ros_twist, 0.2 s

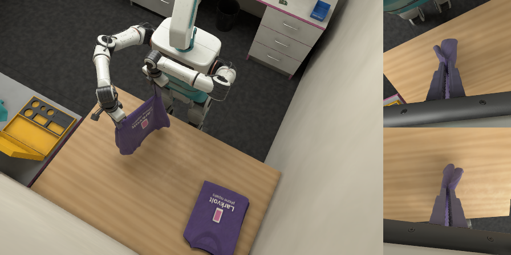R 555 -74 1188, 2 7 -100, -27 -96 -7, 7. L 313 -5 1187, 2 7 -100, 27 96 7, 7. Base. Camera 941 413 2456, -39 -13 -91, -47 88 8

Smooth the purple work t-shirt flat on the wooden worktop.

right_twist: {linear: {x: 0.009, y: -0.031, z: 0.022}, angular: {x: 0.12, y: -0.06, z: -0.36}}
right_gripper: {position: 0.007}
left_twist: {linear: {x: 0.032, y: 0.050, z: 0.026}, angular: {x: 0.11, y: -0.05, z: -0.35}}
left_gripper: {position: 0.006}
cmd_vel: {linear: {x: 0.000, y: 0.000}, angular: {z: 0.00}}
